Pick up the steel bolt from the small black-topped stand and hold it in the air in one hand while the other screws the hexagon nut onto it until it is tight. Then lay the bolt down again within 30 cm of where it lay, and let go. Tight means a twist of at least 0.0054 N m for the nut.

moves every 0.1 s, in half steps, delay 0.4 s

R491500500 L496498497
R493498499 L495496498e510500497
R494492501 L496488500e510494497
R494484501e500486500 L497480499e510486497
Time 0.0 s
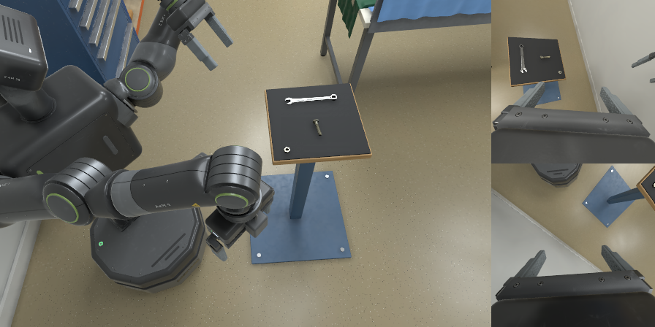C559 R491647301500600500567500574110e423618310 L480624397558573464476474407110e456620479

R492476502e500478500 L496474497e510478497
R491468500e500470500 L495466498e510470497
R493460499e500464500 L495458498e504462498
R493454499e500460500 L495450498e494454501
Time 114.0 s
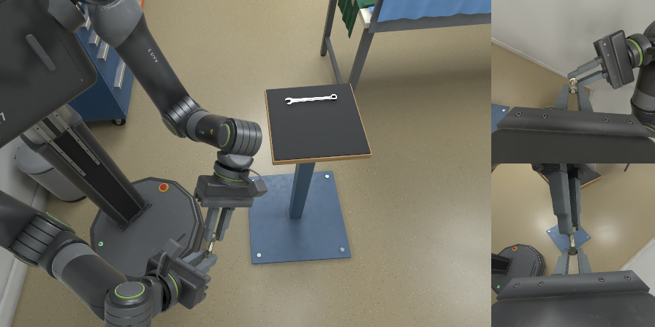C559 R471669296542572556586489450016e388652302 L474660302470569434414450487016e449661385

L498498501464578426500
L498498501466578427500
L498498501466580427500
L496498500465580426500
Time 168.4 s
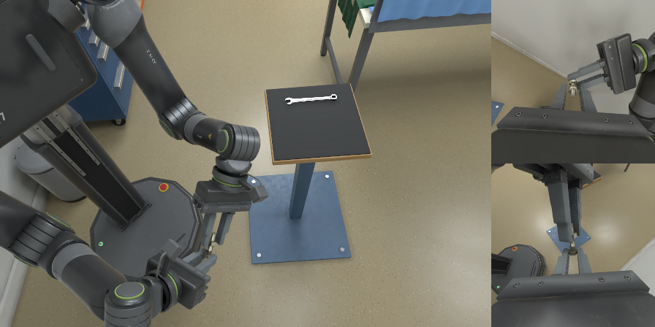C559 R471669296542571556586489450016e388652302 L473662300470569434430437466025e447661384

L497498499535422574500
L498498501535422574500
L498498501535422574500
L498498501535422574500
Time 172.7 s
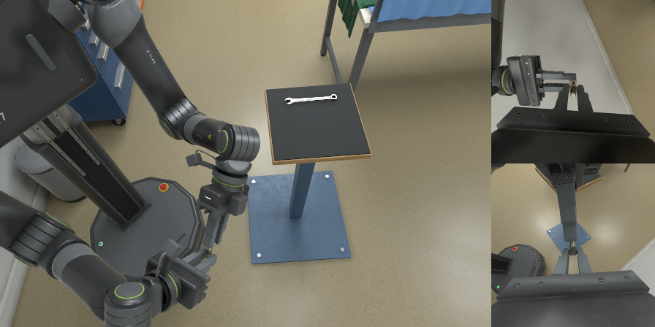C559 R471669296542571556586489450016e388652302 L473662300470569434549570551016e447661384

hold
L498498501
hold
hold
L498498501514468531500
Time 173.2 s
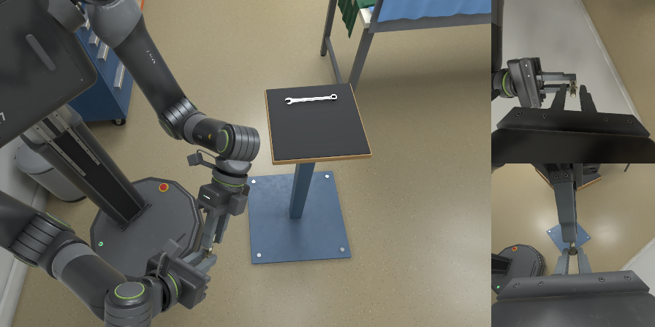C559 R471669296542571556586489450016e388652302 L473662300470569434551570550025e447661384

L498498501529434564500
L498498501535422574500
L496498500535422574500
L496500500535422574500
L498500501535422574500
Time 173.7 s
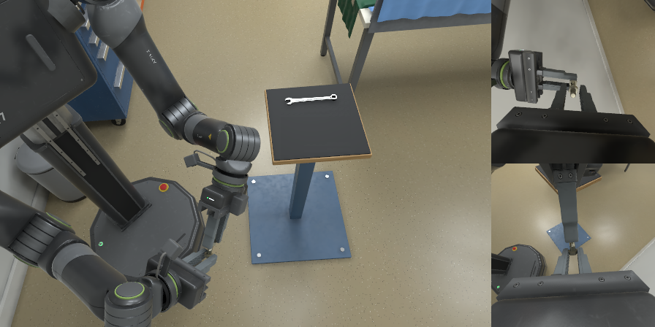C559 R471669296542571556586489450016e388652302 L473662300470569434529572563025e447661384

L498498501535422574500
L498498501534422573500
L496498502535420574500
L496498502535420574500
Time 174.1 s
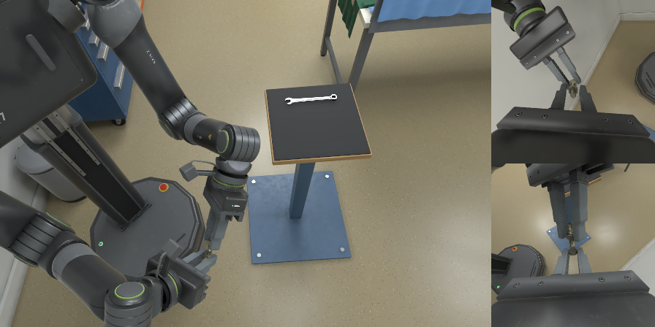C559 R471669296542571556586489450016e388652302 L473663300470569434449546572025e447661384

L498498501535422574500
L498498501535422574500
L498498501534422573500
L497498499535422574500
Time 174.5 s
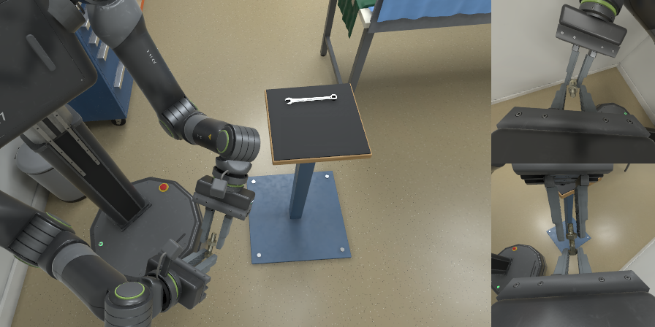C559 R471669296542571556586489450016e388652302 L473662300470569434405487530025e447661384

L497498499535422574500
L498498501535422574500
L496500502535422574500
L496500502534422573500
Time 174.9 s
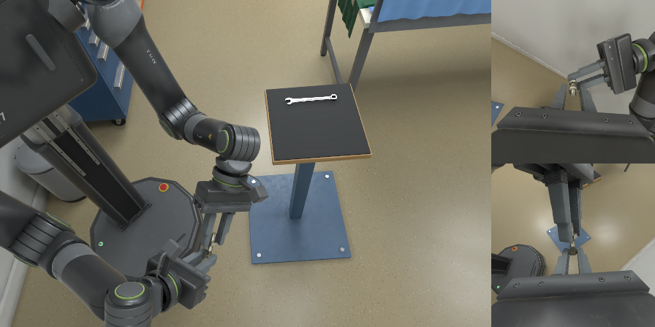C559 R471669296542571556586489450016e388652302 L473662300470569434430437466025e447661384

L498498501535422574500
L498498501535422574500
L498498501536422574500
L497498499535422574500
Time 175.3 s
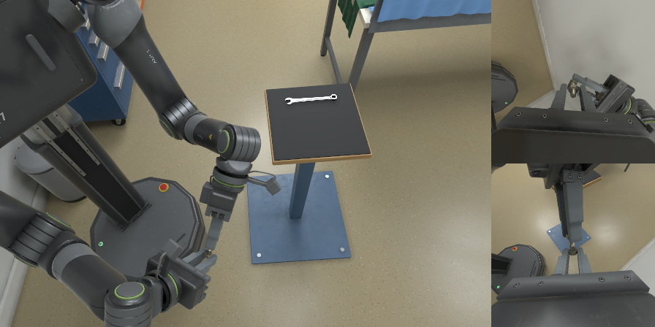C559 R471669296542571556586489450016e388652302 L473663300470569434504432427025e447661384

L497498499535422574500
L496498502532426569475
L496498502520454542500
L498498501507486514500
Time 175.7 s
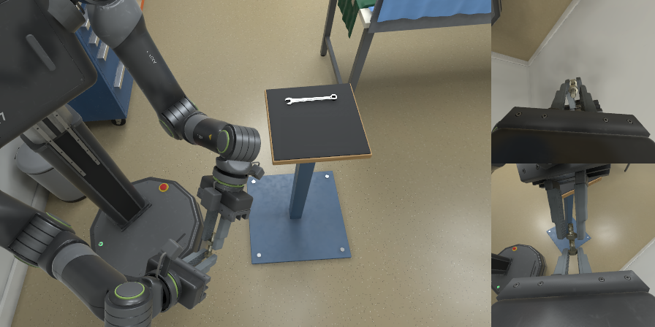C559 R471669296542571556586489450016e388652302 L473662300470569434576476439025e447661384

L498498501
hold
hold
hold
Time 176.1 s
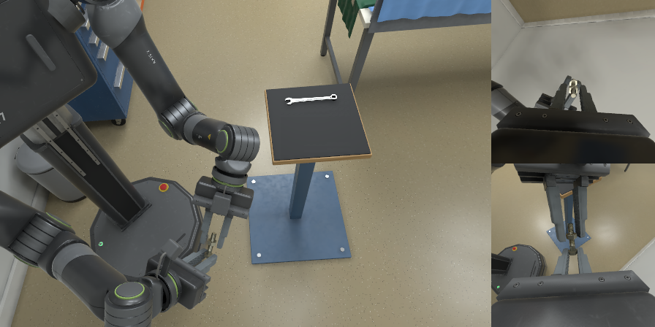C559 R471669296542571556586489450016e388652302 L473662300470569434595519477025e447661384

hold
L498500501485532467500
L498500501471566436500
L498498501466578427500
L498498501465578426500
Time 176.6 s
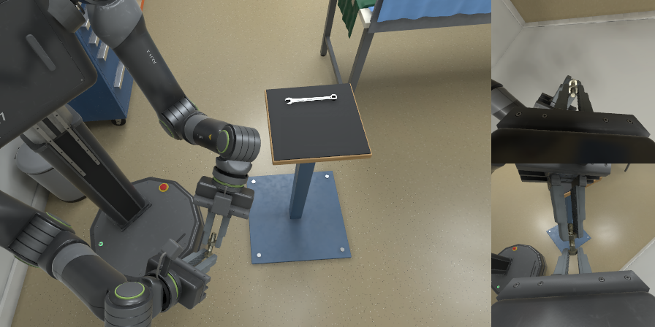C559 R471669296542571556586489450016e388652302 L473662300470569435595519476016e447661384

L498498501465578426500
L496498500465578426500
L497500499465578426500
L498500501465578426500
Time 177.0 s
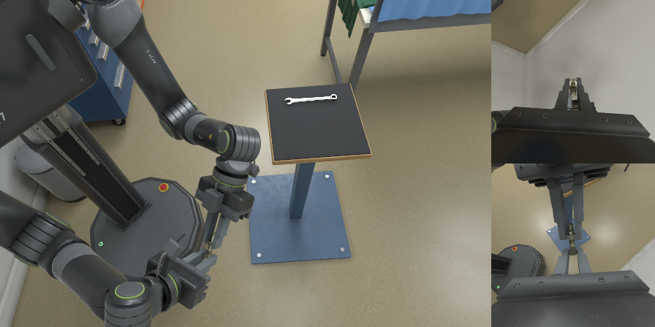C559 R471669296542572556586489449016e388652302 L473662300469569435571471436016e447661384

L498498501465578426500
L498498501465578426500
L497498499465580426500
L497498499465578426500
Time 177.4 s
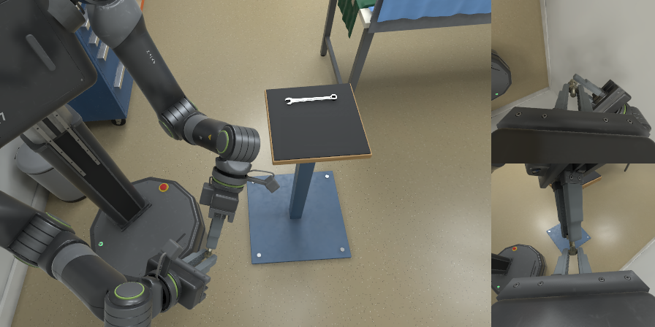C559 R471669296542572556586489449016e388652302 L473662300470569435497431428016e447661384

L497498499465578426500
L497498499465580426500
L498498501465580426500
L498500501465578426500
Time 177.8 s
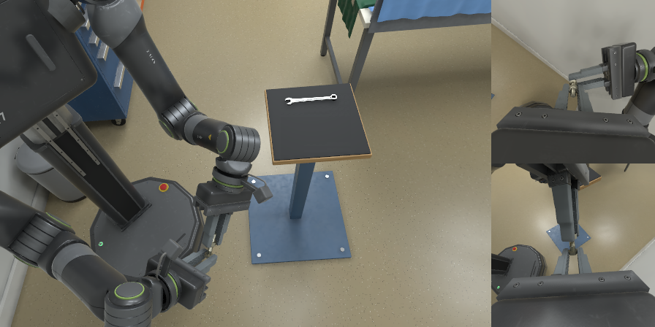C559 R471669296542571556586489449016e388652302 L473662300470570435425440471016e447661384

L498500501465578426500
L496498500465578426500
L496498500466578427500
L497498499465580426500
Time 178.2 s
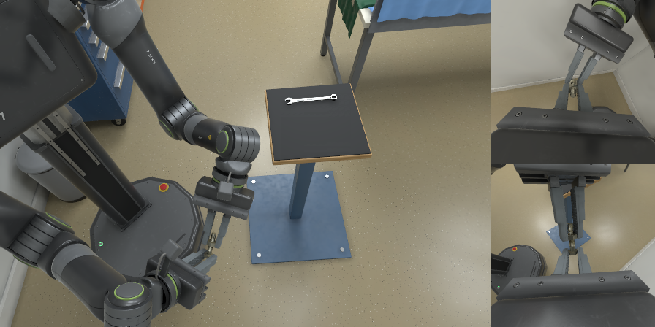C559 R471669296542571556586489450016e388652301 L473662300470570435407493535016e447661384

L497498499465580426500
L498498501466578427500
L496498502465578426500
L496498502468572431510
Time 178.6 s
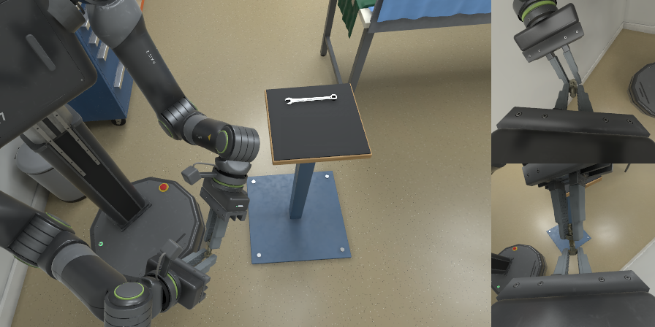C559 R471669296542571556586489450016e388652302 L473663300470569434455550574016e447661384

L496498500480544458509
L497500499494516485500
hold
L498498501
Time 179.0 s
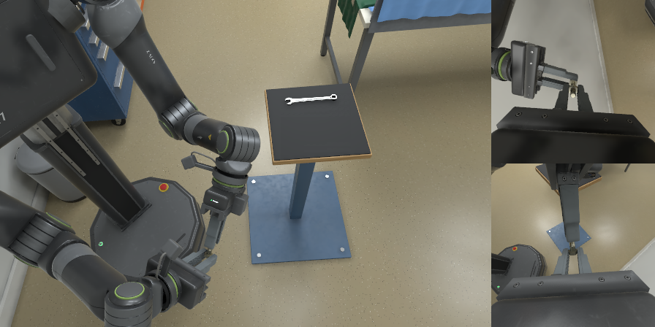C559 R471669296542571556586489450016e388652302 L473663300470569434534572560016e447661384

hold
hold
hold
L496498502514466531500
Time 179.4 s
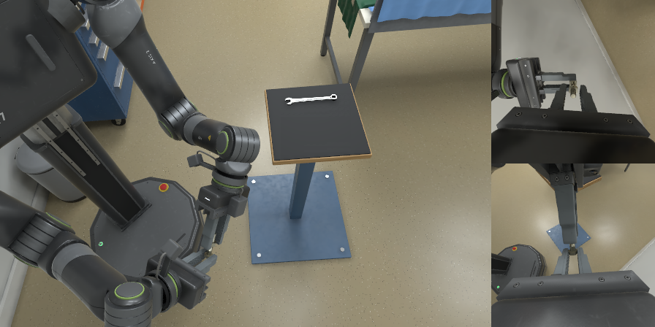C559 R471669296542571556586489450016e388652302 L473663300470569435551570551025e447661383

L496498502529432564500
L498500501535422574500
L498500501535422574500
L498498501534422573500
L498498501534422573500
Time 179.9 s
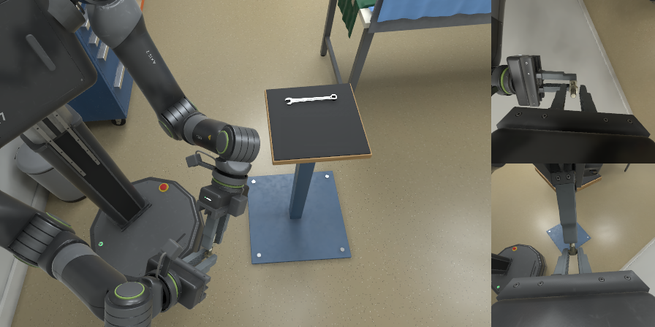C559 R471669296542571556586489450016e388652302 L473663300470569434538572559025e447661384

L496498500535422574500
L496498500535422574500
L498498501534422573500
L498498501534420573500
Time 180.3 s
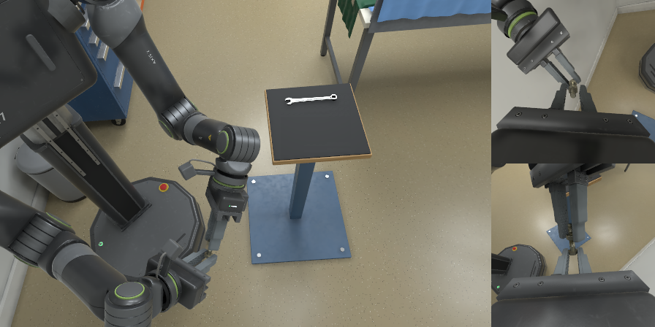C559 R471669296542571556586489450016e388652302 L473663300470570435458552574025e447661384

L498498501535420574500
L498498501535422574500
L498500501534422573500
L496500502534422573500
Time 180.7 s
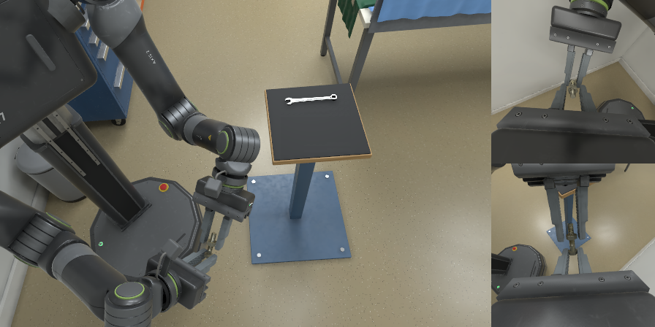C559 R471669296542571556586489450016e388652302 L473663300470569435407495538025e447661383

L496498502535420574500
L498498501535422574500
L498498501535422574500
L498498501535422574500
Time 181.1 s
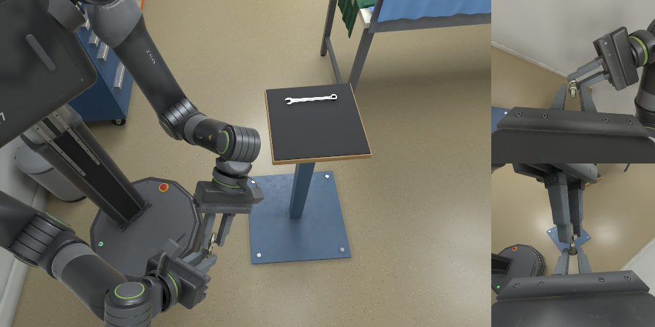C559 R471669296542571556586489450016e388652302 L473663300470569435423442474025e447661384

L497498499534422573500
L497498499534422573500
L496498502535422574500
L496498502535422574500
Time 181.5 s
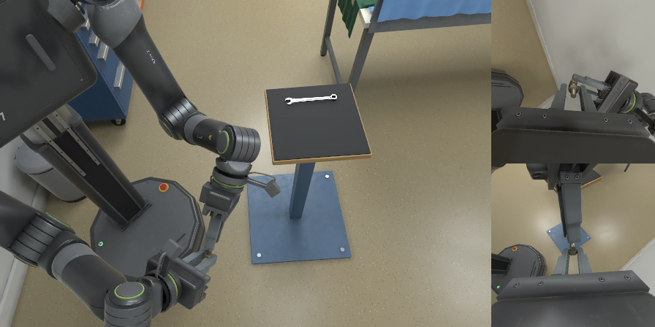C559 R471669296542571556586489450016e388652302 L473663300470569435494430429025e447661384

L498498501535420574500
L498498501532426569475
L498498501520456542500
L498498501507486514500
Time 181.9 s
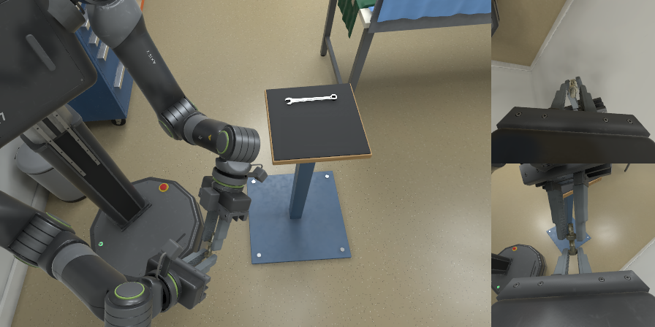C559 R471669296542571556586489450016e388652302 L473663300470569434569468435025e447661384

hold
hold
hold
hold
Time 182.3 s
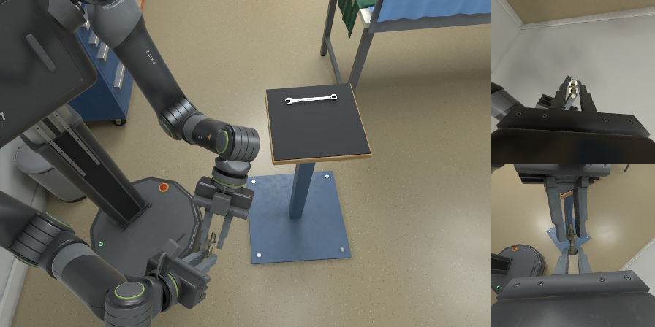C559 R471669296542571556586489450016e388652302 L473663300470569434595518476025e447661384

hold
L497500499485534467500
L497500499471566436500
L498498501466576427500
L496498502465578426500
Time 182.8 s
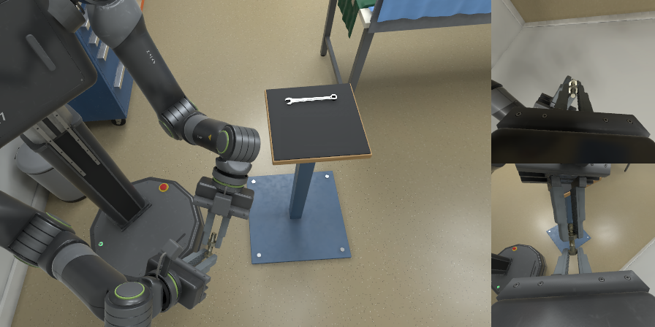C559 R471669296542571556586489450016e388652302 L473663300470569435595519477016e447661384

L498500501465578426500
L497500499465578426500
L497498499465578426500
L497498499465578426500
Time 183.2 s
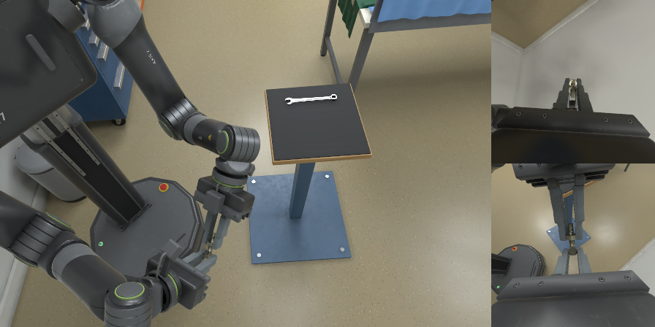C559 R471669296542571556586489450016e388652302 L473663300470569435578478441016e447661384

L497498499465580426500
L498500501465580426500
L498500501465578426500
L496500502465578426500
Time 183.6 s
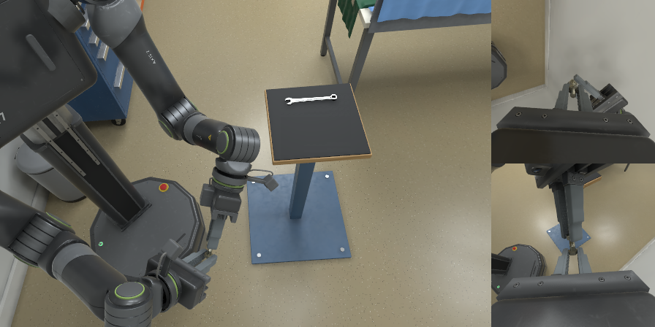C559 R471669296542572556586489450016e388652302 L473663300470569435508433426016e447661384

L496498500465578426500
L497498499465578426500
L497498499465580426500
L497500499465580426500
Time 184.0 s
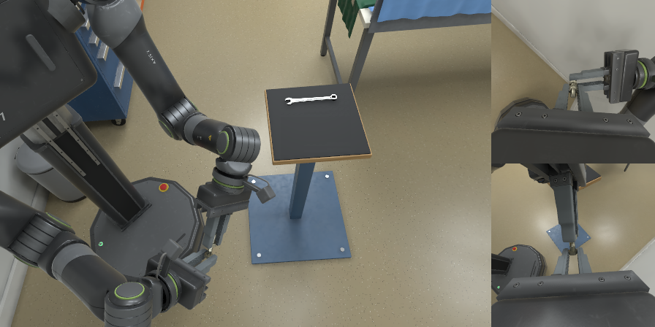C559 R471669296542571556586489449016e388652302 L473663300470569435432436463016e447661384

L498500501465578426500
L498498501465578426500
L498498501465578426500
L497498499465578426500
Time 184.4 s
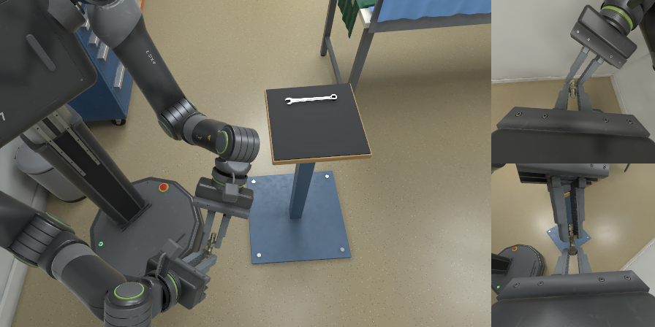C559 R471669296542571556586489450016e388652302 L473663300470569435405485527016e447661384

L496500500465578426500
L496500500465578426500
L497498499467578425500
L498498501470574430510
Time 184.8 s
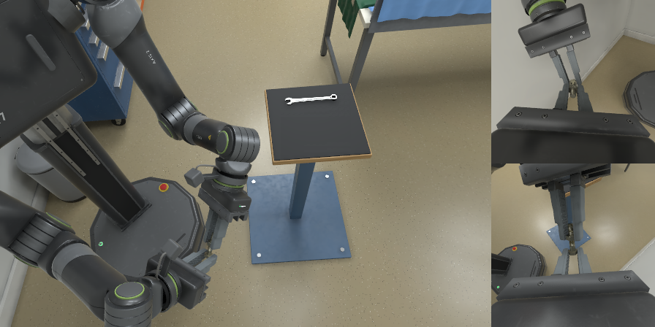C559 R471669296542571556586489450016e388652302 L473663300470569434446544571016e447661384

L498498501480546458509
L498500501493516486500
hold
hold
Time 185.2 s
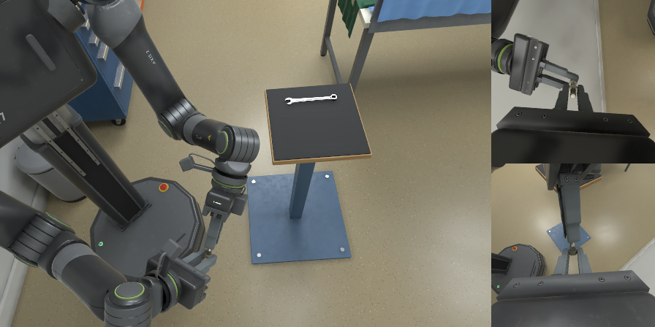C559 R471669296542571556586489450016e388652302 L473663300470569434525572565016e447661384

hold
hold
hold
hold
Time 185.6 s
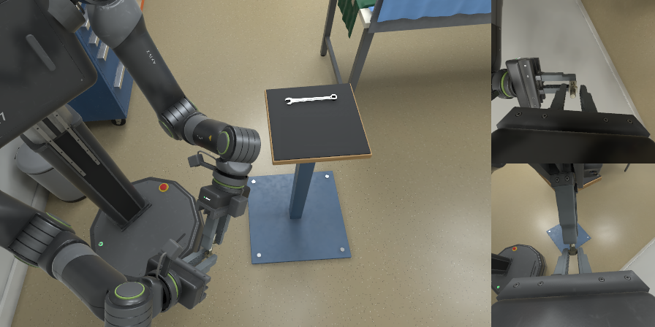C559 R471669296542571556586489450016e388652302 L473663300470569434551570550025e447661384

hold
L496498500514466531500
L496498500531432563500
L498498501535422574500
L498498501535422574500
L498500501535422574500
L498498501534422573500
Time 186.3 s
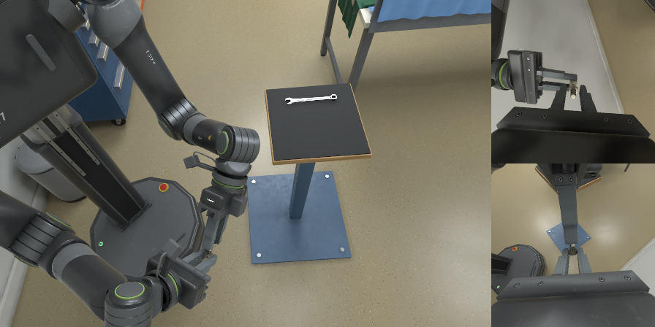C559 R471669296542571556586489450016e388652302 L472663300470569434528572563025e447661384

L498498501534422573500
L496498502535422574500
L496498502535422574500
L498498501535422574500
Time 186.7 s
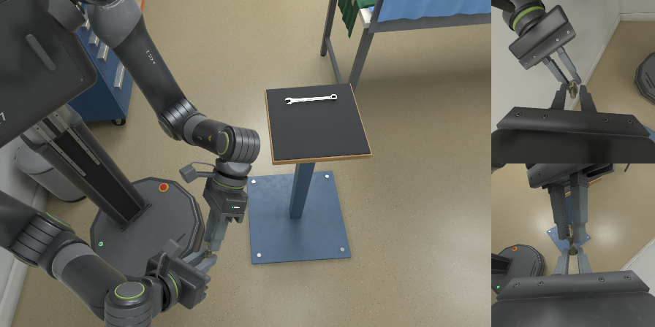C559 R471669296542571556586489450016e388652302 L473663300470569435449546572025e447661383

L498498501535420574500
L498498501534420573500
L498500501534422573500
L498500501535422574500
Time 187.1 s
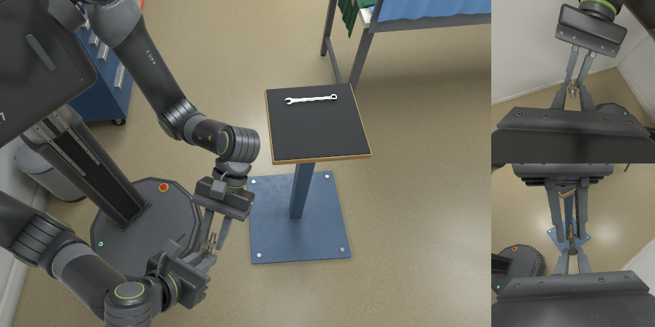C559 R471669296542571556586489450016e388652302 L472663300469569435406487530025e447661383

L498498501535422574500
L497498499535422574500
L497498499535422574500
L496498502535422574500
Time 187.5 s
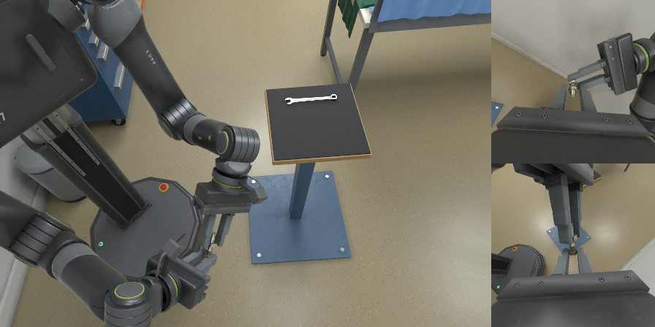C559 R471669296542571556586489450016e388652302 L473663300470569434430437466025e447661384

L496498502534422573500
L498498501535422574500
L498498501535422574500
L498498501536422574500
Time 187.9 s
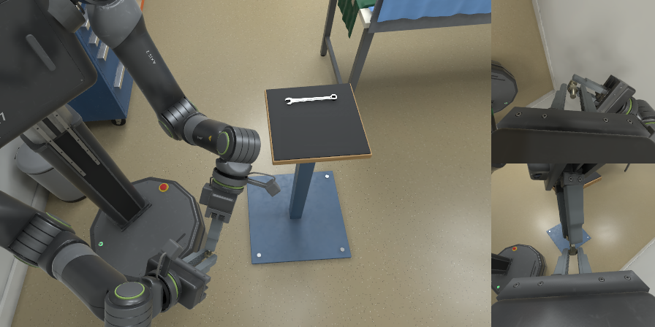C559 R471669296542571556586489450016e388652302 L473663300470569434504432427025e447661384

L496498500535422574500
L497498499532426569475
L498500501520454542500
L498498501507486514500
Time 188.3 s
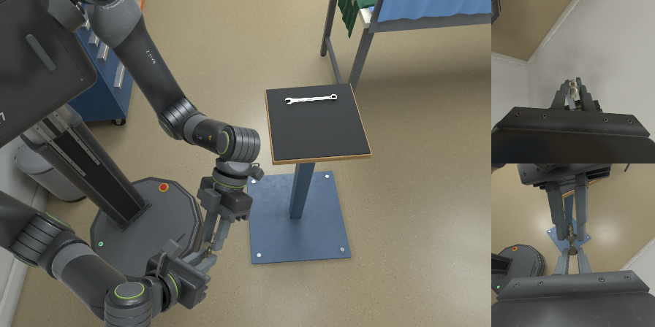C559 R471669296542571556586489450016e388652302 L473663300470569434576475439025e447661384

hold
hold
hold
hold
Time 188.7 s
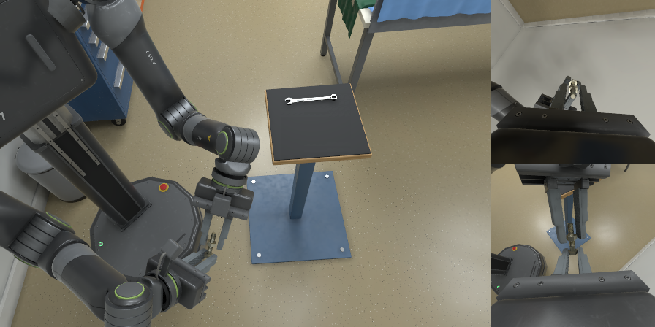C559 R471669296542571556586489450016e388652302 L473663300470569434595519477025e446661383

hold
L496498502485534467500
L496500502471566436500
L498500501466576427500
L498498501465578426500
L498498501465580426500
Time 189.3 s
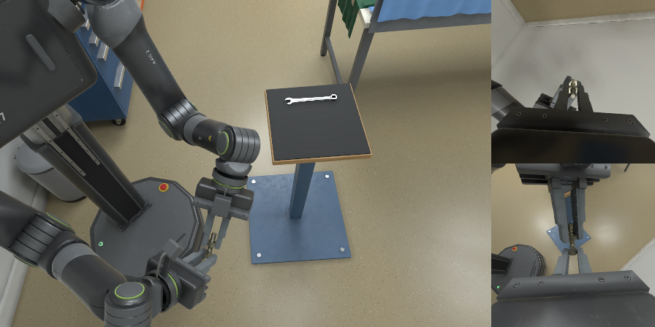C559 R471669296542571556586489450016e388652302 L473663300470569435595520477016e447661383

L498498501465578426500
L498498501465578426500
L498498501465578426500
L498498501465578426500
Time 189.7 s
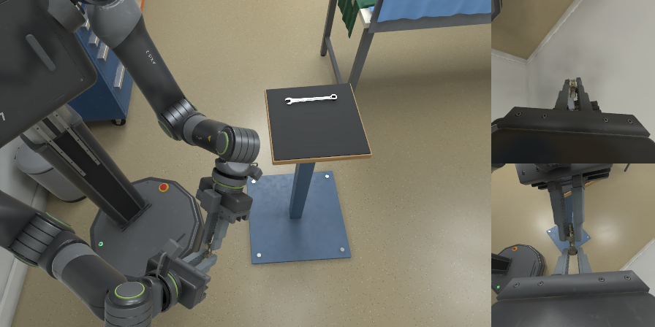C559 R471669296542571556586489450016e388652302 L472663300470569435564464432016e447661383

L498498501465578426500
L498498501465578426500
L498498501465580426500
L497498499465580426500
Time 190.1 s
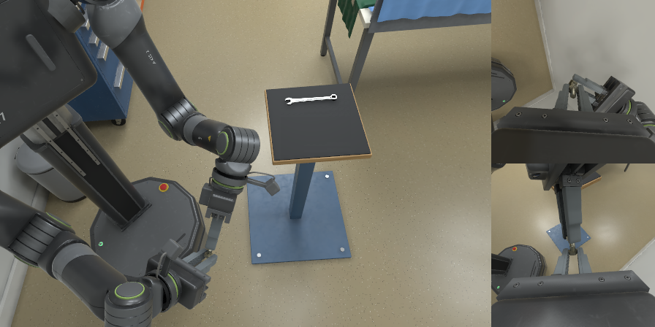C559 R471669296542571556586489449016e388652302 L472663300470569435487429431016e447661383

L497498499465578426500
L498498501465578426500
L498498501465578426500
L498498501465580426500
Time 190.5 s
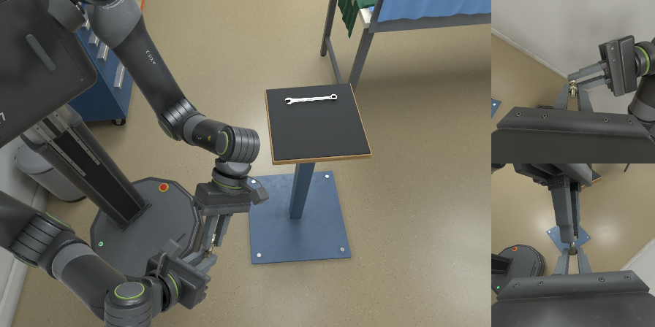C559 R471669296542571556586489449016e388652302 L472663300470570435419445479016e447661383

L498498501465580426500
L498498501465578426500
L496498500465578426500
L496498500465578426500
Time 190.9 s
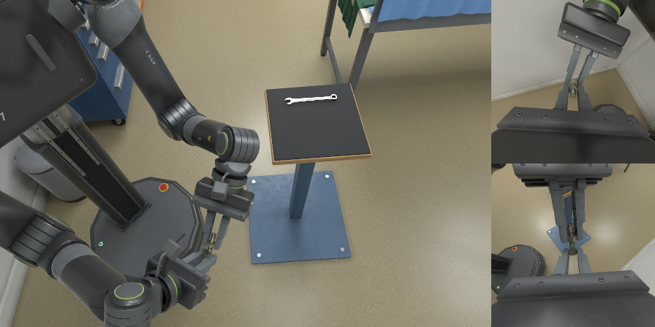C559 R471669296542571556586489450016e388652302 L473663300470569435409500542016e446661383

L496498502466578427500
L498498501466578427500
L498498501468574431510
L498498501479546457509
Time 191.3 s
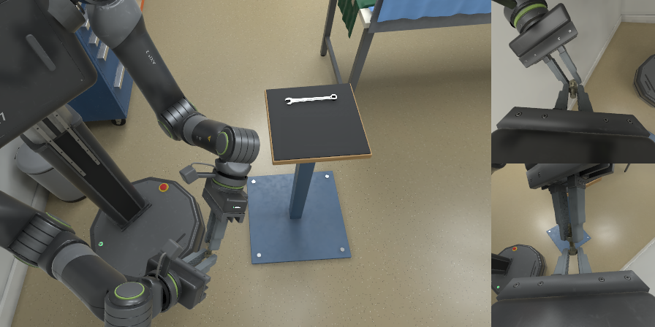C559 R471669296542571556586489450016e388652302 L473663300470569434464556575016e446661383

L496498502
L496498502499502498500
hold
hold
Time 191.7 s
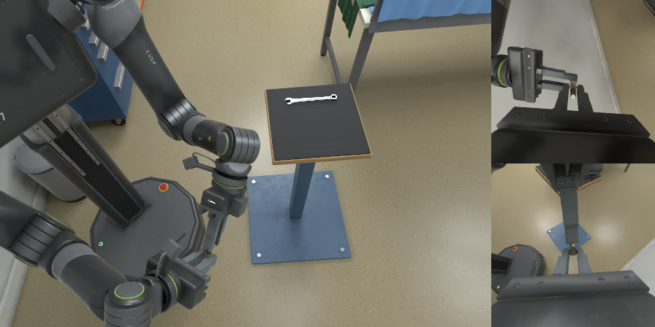C559 R471669296542571556586489450016e388652302 L473663299470569434542571556016e447661383

hold
hold
L498498501516466530500
L498498501531432563500
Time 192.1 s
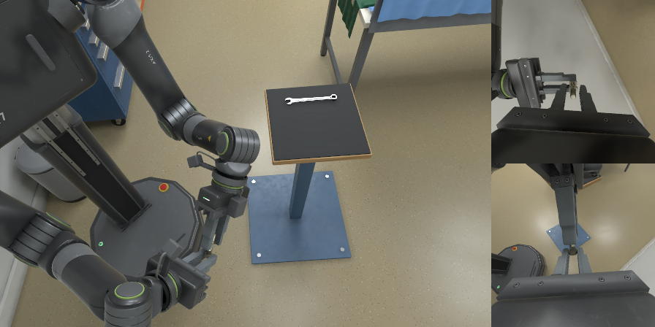C559 R471669296542571556586489450016e388652302 L472663300470569434551570550025e447661383

L497498499534422573500
L498500501534422573500
L496498502533422575500
L496498502533422575500
L498498501535422574500
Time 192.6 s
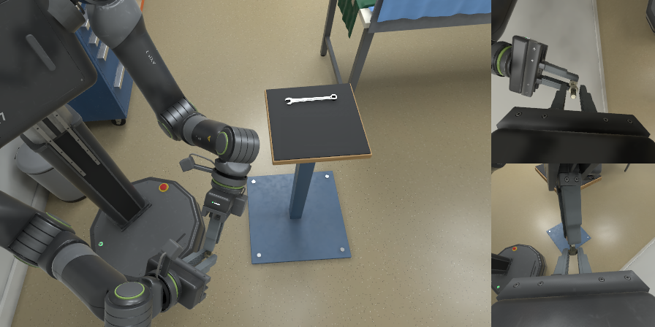C559 R471669296542571556586489450016e388652302 L472663299470570435508570571025e447661383

L498500501535422574500
L498500501535422574500
L498498501534422573500
L498496501534422573500
